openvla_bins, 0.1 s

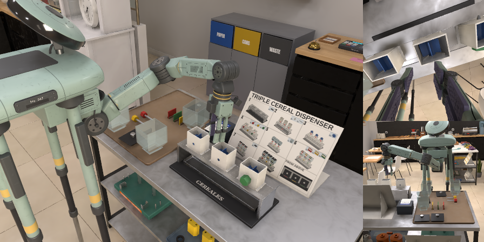R 126 50 1114, -9 88 46, 41 46 -79, 40. Base. Camera 892, 0 -84 -54

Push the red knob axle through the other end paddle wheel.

128 128 128 128 128 128 85 129 141 128
